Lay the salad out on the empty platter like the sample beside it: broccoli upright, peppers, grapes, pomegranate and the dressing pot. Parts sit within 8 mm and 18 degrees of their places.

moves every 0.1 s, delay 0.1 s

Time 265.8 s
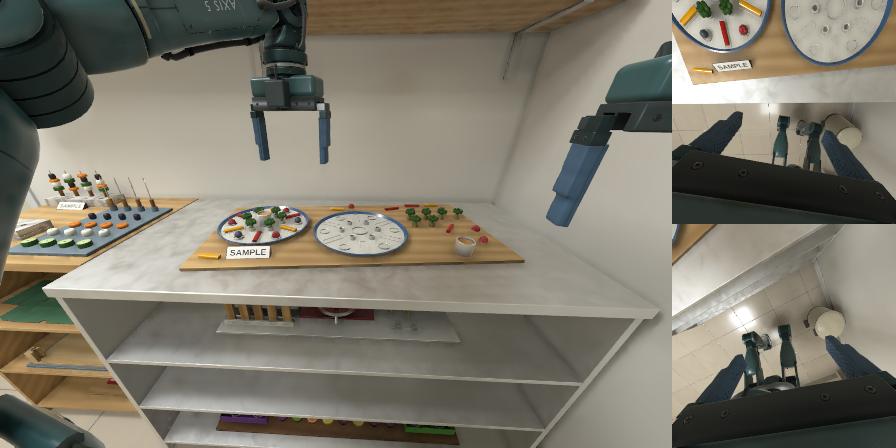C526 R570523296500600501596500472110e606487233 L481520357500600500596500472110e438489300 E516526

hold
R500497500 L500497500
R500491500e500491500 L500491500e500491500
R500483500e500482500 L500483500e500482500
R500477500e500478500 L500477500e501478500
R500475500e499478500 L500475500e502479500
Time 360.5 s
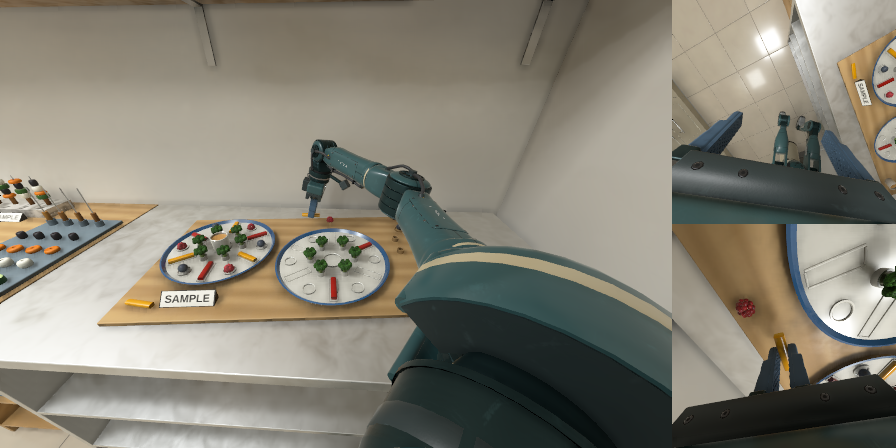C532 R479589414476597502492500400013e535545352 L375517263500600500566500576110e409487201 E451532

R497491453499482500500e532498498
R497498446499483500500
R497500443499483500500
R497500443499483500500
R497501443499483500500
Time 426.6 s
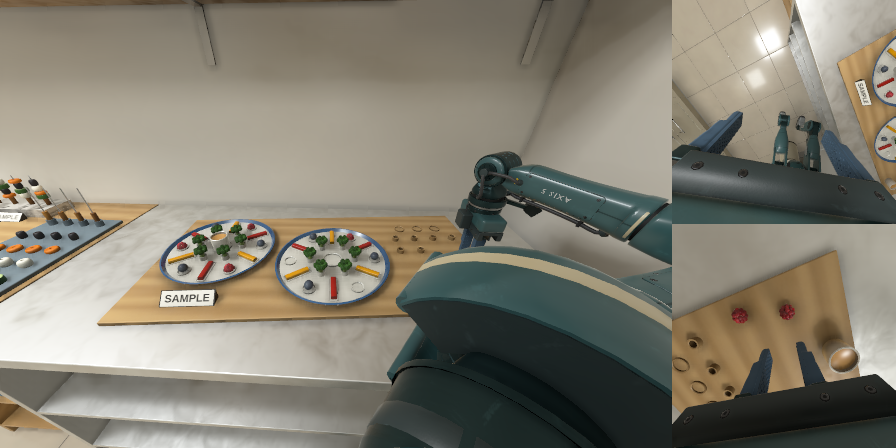C532 R583590357501600500488500401035e611540288 L375517263500600500566500576110e409487201 E451532

R516508492
R508504496
R502501499500500500500
hold
hold
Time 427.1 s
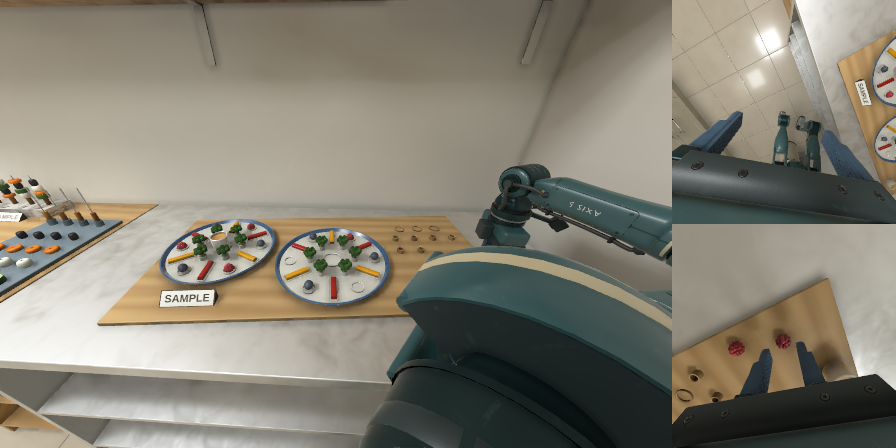C532 R591593353500600500481500402035e612540282 L375517263500600500566500576110e409487201 E451532

hold
R500505501e500506502
R500510501
R500514501
R500516500
R500513500
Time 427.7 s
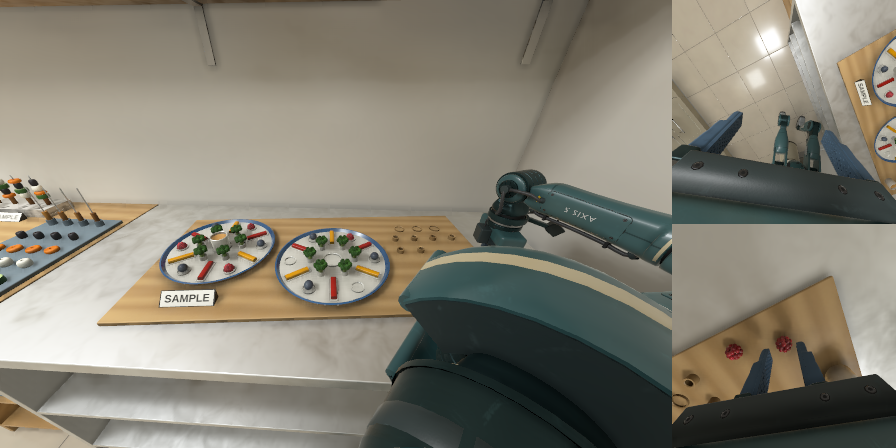C532 R591597354500600500481500402035e612542282 L375517263500600500566500576110e409487201 E451532

R500508500
hold
R499501500
hold
hold
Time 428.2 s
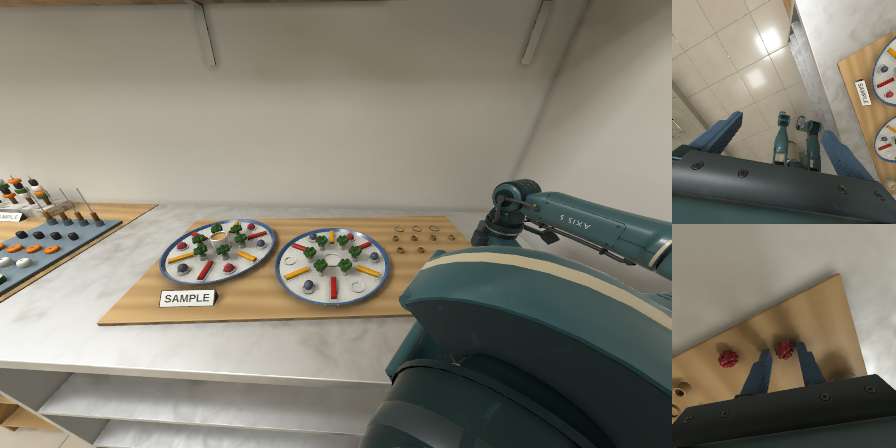C532 R591601354500600500481500402035e612543282 L375517263500600500566500576110e409487201 E451532

R500500500500500500497
R500500500500500500496
hold
R500500500500500500497
hold
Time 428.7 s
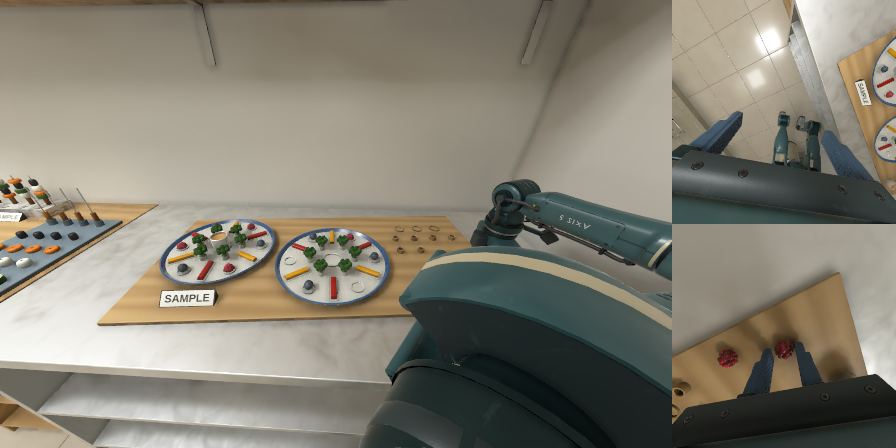C532 R591601354500600500481500402031e612543282 L375517263500600500566500576110e409487201 E451532

R501500500500500500497
hold
R500500500500500500497
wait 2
R500499500
R500493500
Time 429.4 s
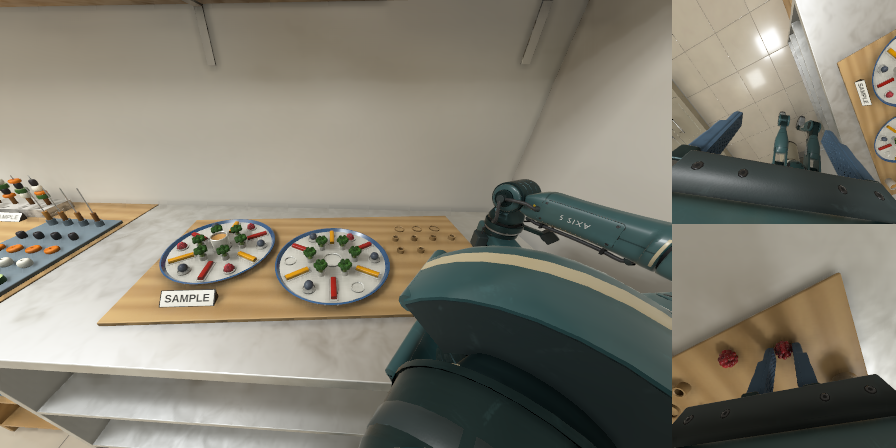C532 R591601354500600500481500402025e612543282 L375517263500600500566500576110e409487201 E451532

R499484500500501500500
R495472499500503500500e500496500
R489464499500506500500e499494504
R477468498500509500500e499493507
R466478496500510500500e498495512
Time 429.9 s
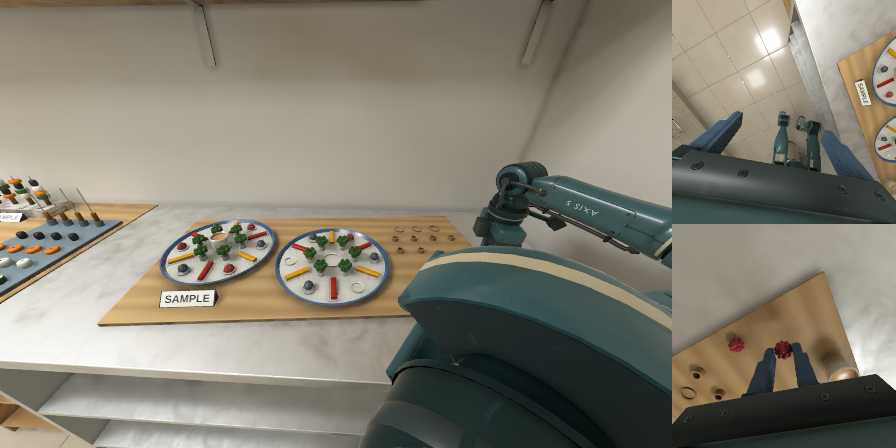C532 R589590354500600500477500403025e612540283 L375517263500600500566500576110e409487201 E451532

R457489495500510500500e498496514
R452497494500510500500e497496518
R450500494500509500500e495499524
R449501494500509500500e493500529
R449501494500509500500
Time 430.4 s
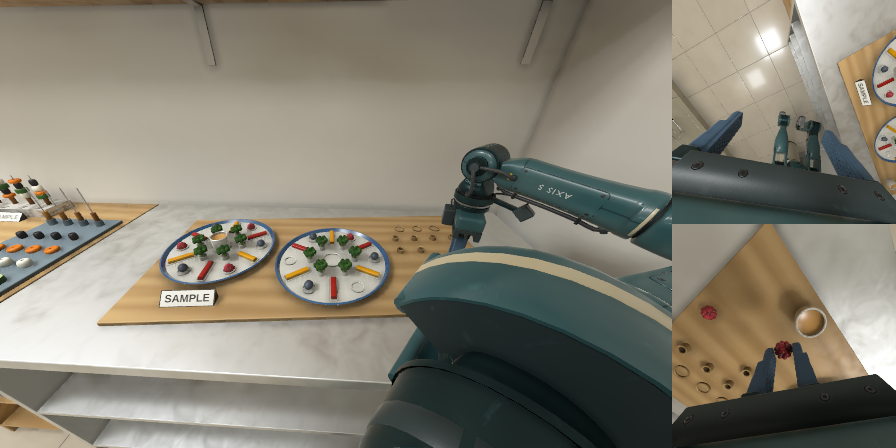C532 R566584351501600500459501409025e610538291 L375517263500600500566500575110e409487201 E451532

R449500494500510501500
R450500494500510501500
R450501494500509500500
R449502494500509500500
R450502494500508501500
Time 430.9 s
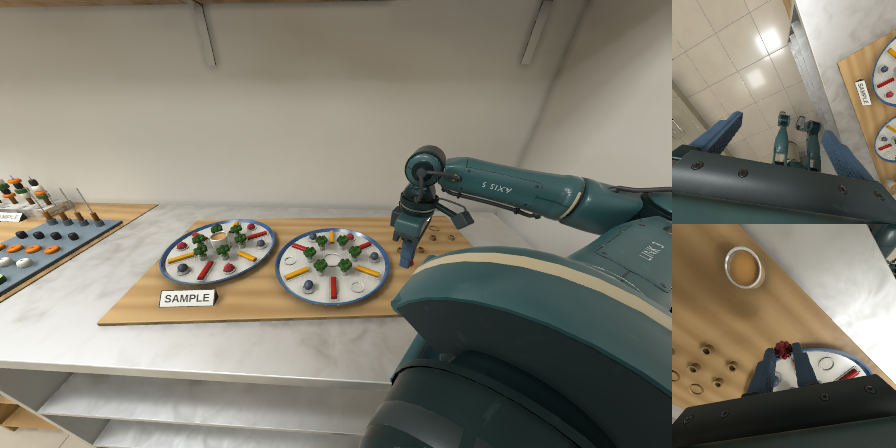C532 R538584347501600501444501417025e603538312 L375517263500600500566500576110e409487201 E451532

R455503494500507501500
R461505495500506500500
R472505497
R483504498
R493502499500501501500
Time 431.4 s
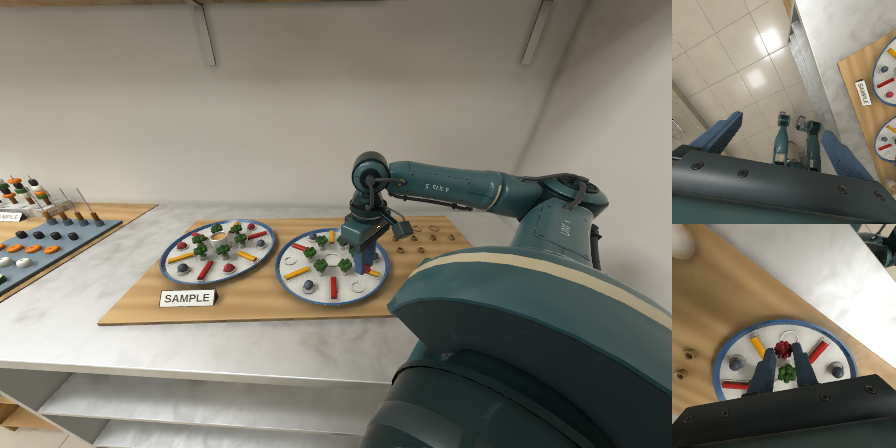C532 R515586344501600500435501424025e588541331 L375517263500600500566500576110e409487201 E451532

R498501500
hold
hold
hold
R500508500
R500517500
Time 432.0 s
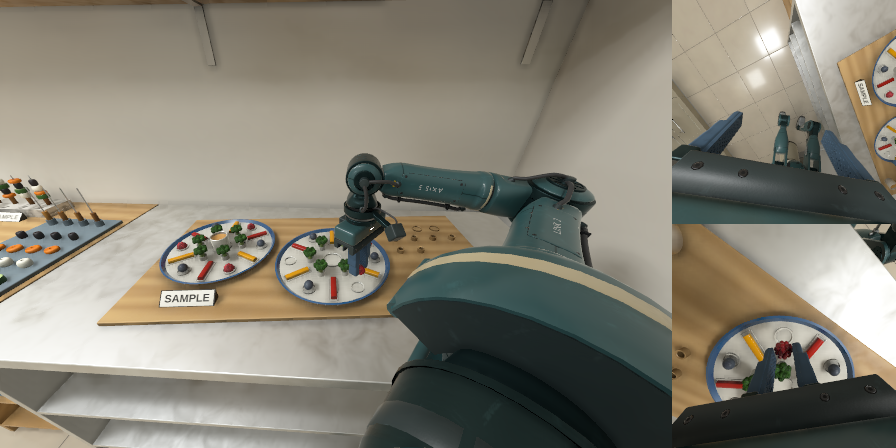C532 R513586344500600500434500425025e587541332 L375517263500600500566500576110e409487201 E451532

R500523500
R500525499
R501521499
R501513500
R500505500
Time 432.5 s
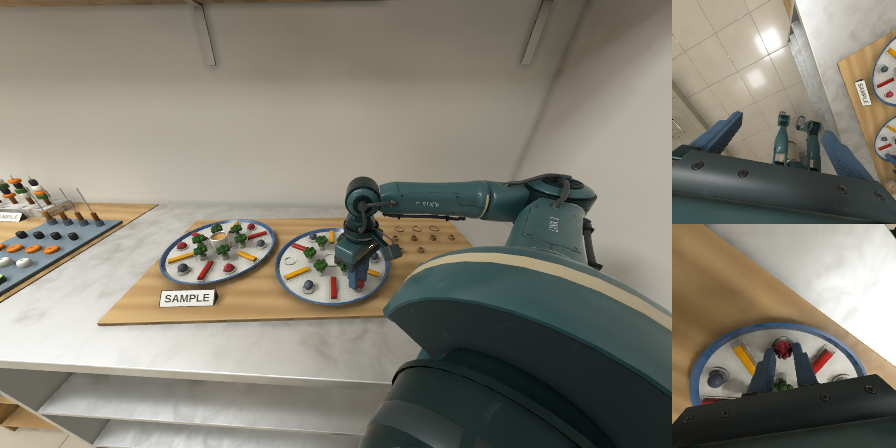C532 R513598344500600500434500425025e587541332 L375517263500600500566500576110e409487201 E451532

R500502500
hold
hold
R500500500
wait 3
R500500500500500500510
hold
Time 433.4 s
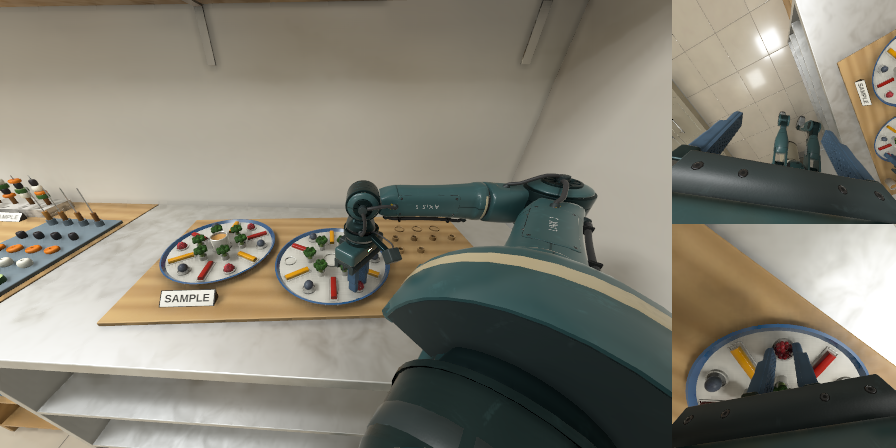C532 R513599344500600500434500425025e587541332 L375517263500600500566500576110e409487201 E451532

hold
hold
R500497500
R500490500
R502482501
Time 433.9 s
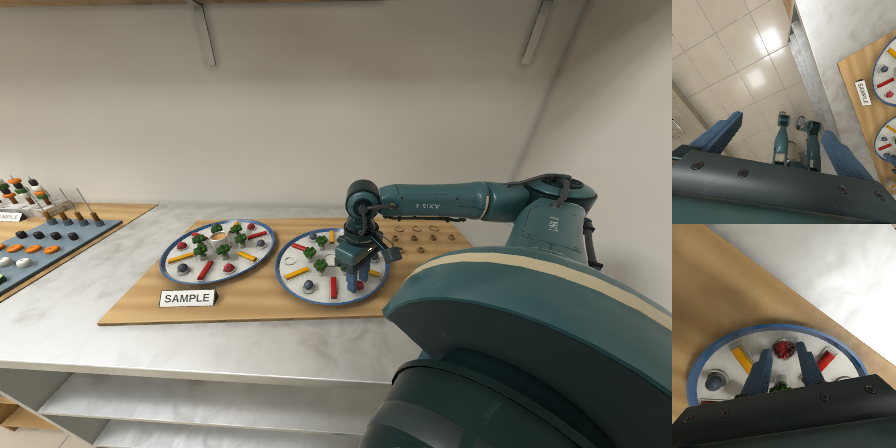C532 R513598344500600500434500425035e587541332 L375517263500600500566500576110e409487201 E451532

R506476503
R515476506
R532484511
R545492515
R551497517
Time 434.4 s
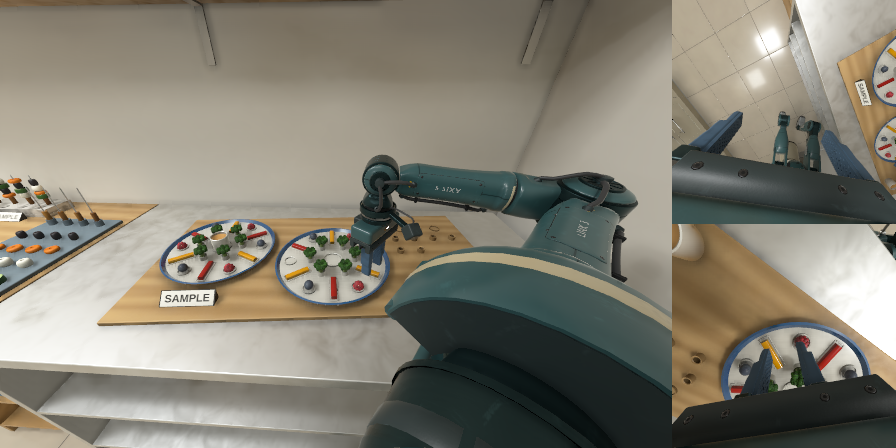C532 R524587348500600501434500425035e593539326 L375517263500600500566500576110e409487201 E451532

R552499517e523493463
R552499518e519496466
R552500518e515498470
R552500517
R552500517
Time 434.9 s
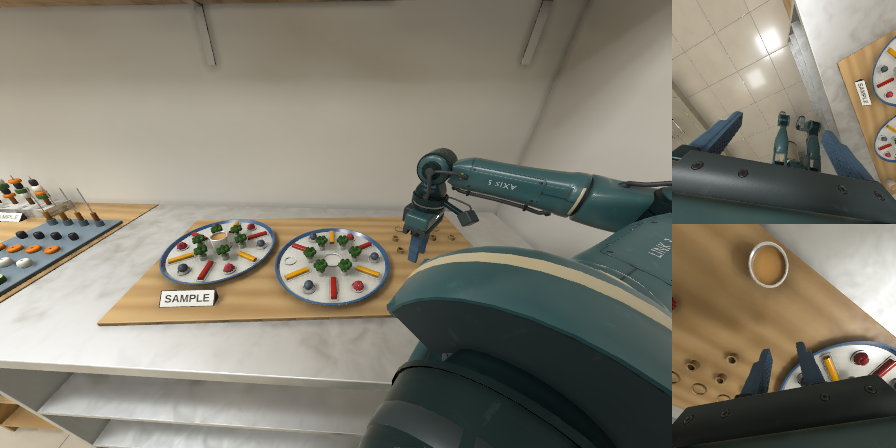C532 R552587357500600500434500425035e605535306 L375517263500600500566500576110e409487201 E451532

R553500518
R553501518e504500488
R552504517e503501491
R550507516e501501497
R545510515e500504502
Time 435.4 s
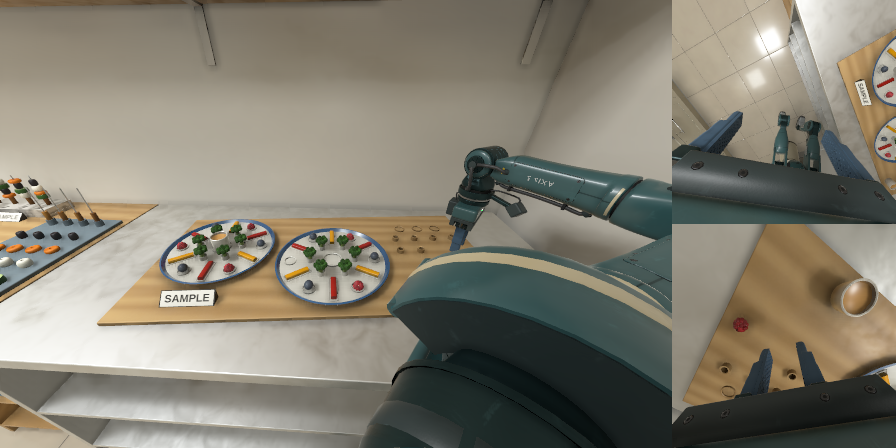C532 R581588367500600500434500425035e608534298 L375517263500600500566500576110e409487201 E451532

R537512513
R526510509
R515507506
hold
hold
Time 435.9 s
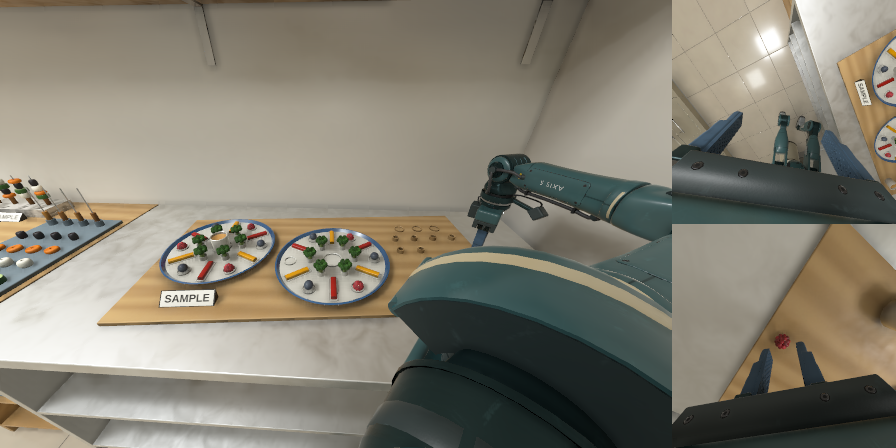C532 R596593372500600500434500425035e608535298 L375517263500600500566500576110e409487201 E451532

hold
hold
hold
R500505501
R500510501
R500514501
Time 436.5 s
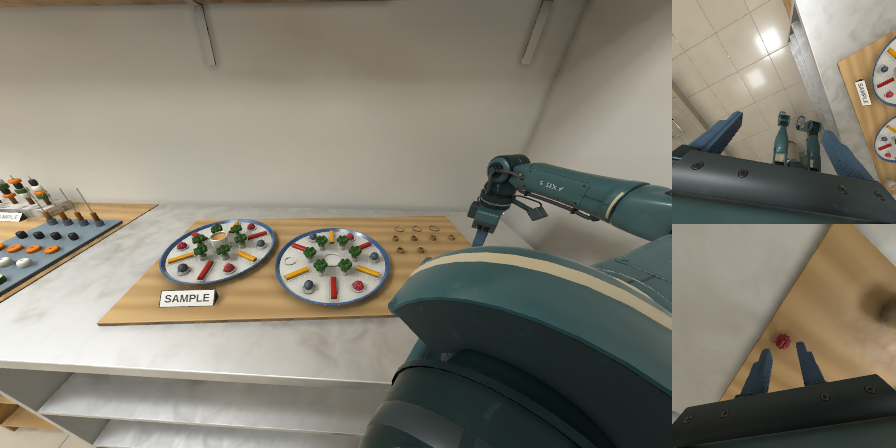C532 R596594372500600500434500425035e608535299 L375517263500600500566500576110e409487201 E451532

R500516501
R500513501
R500508500
R500504500
hold
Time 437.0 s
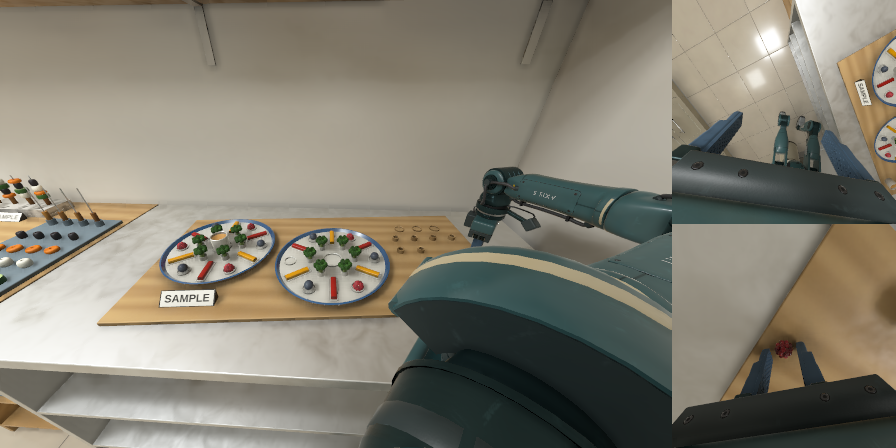C532 R596601373500600500434500425035e608536299 L375517263500600500566500576110e409487201 E451532

R500500500
hold
R500500500500499500497
R500500500500499500496
hold
R500500500500500500497
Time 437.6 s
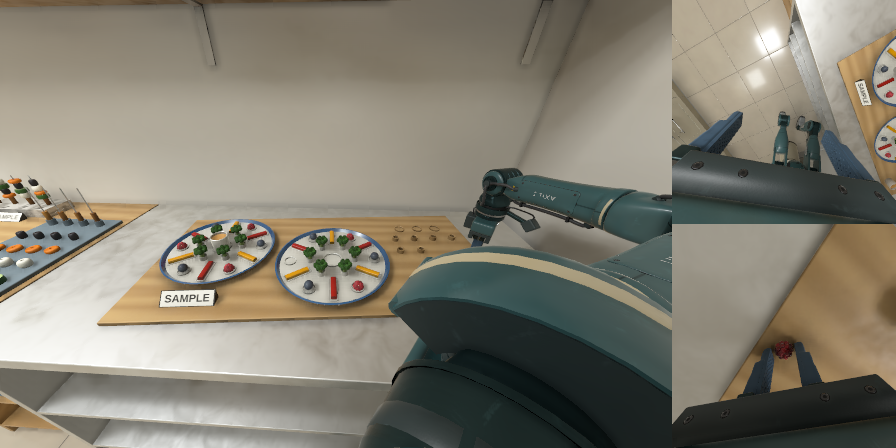C532 R596601373500600500435500424031e608536299 L375517263500600500566500576110e409487201 E451532

hold
R500500500500500500497
hold
R500500500500500500497
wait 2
R500498500
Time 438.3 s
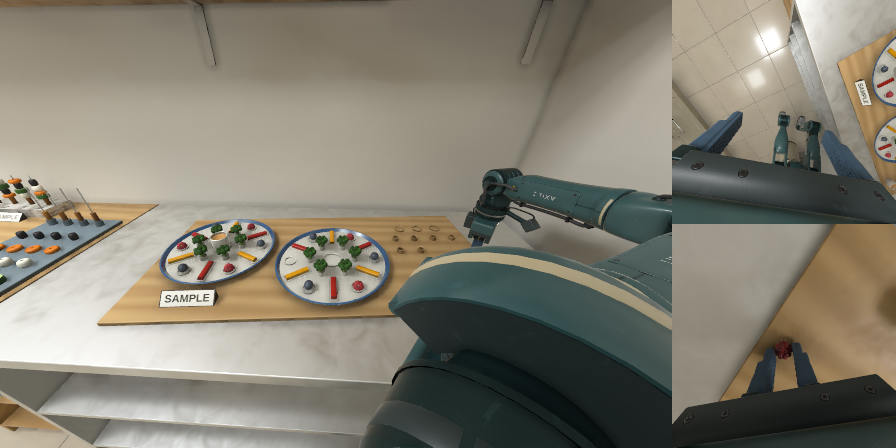C532 R596601373500600500435500424024e608536300 L375517263500600500566500576110e409487201 E451532

R500491500
R498482500
R492470500499499500500e500498499
R484462499499496500500
R470470499500494500500
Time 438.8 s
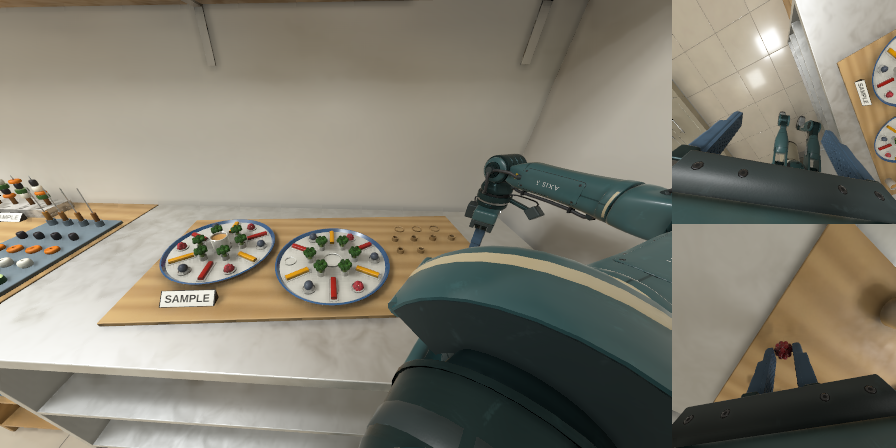C532 R594591373500600500436500423024e608536299 L375517263500600500566500576110e409487201 E451532

R457483499500493500500
R449493499500493500500
R445499498500493500500
R444501497500493500500e491507522
R444501497499493500500
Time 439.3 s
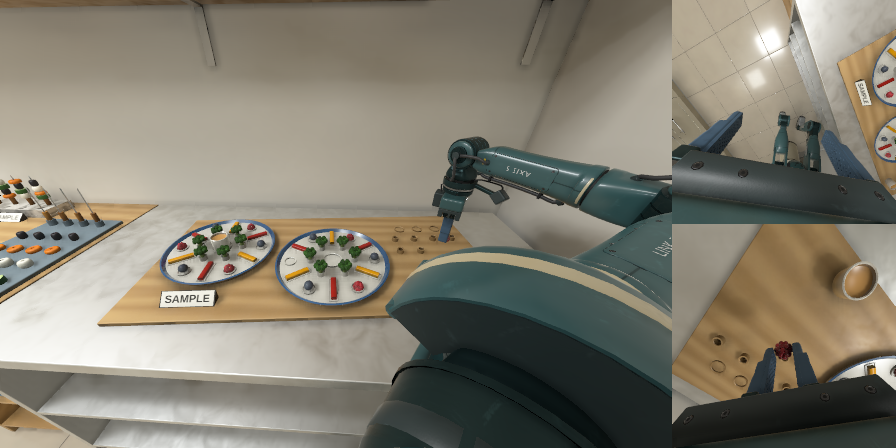C532 R568584372501600500447501415024e605534305 L375517263500600500566500576110e409487200 E451532

R444500498499494501500
R444501498500494501500
R444501498500493500500
R444501498500493500500
R444501498500493501500
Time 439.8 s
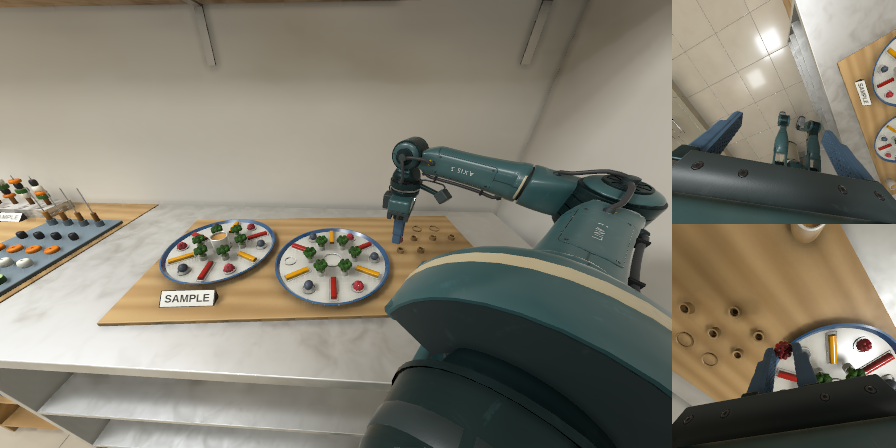C532 R537584370501600500458500409024e596537322 L375517263500600500566500576110e409487201 E451532

R444500497500493501500
R444500497500494500500
R444501498500494500500
R444501498500493500500
R444500498500493501500
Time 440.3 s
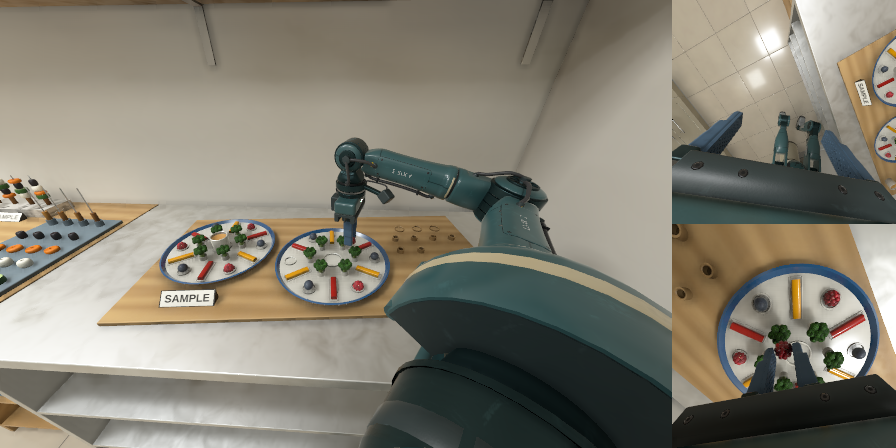C532 R506584369501600500470500405024e577544340 L375517263500600500566500576110e409487201 E451532

R445501498500494501500e452506521
R445502498500494500500
R449503498501495500500
R455505497500496500500
R467506498
